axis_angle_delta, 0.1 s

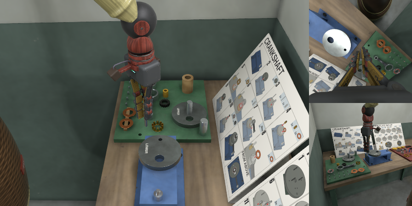R 577 -54 144, 0 0 -100, -34 94 0, 5. Camera 418 -713 743, 21 74 -64, 95 -31 -4

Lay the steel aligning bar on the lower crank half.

position: 1.1 -3.9 1.9; rotation: 0.00 0.00 -1.00 9.0; gripper: 0.0
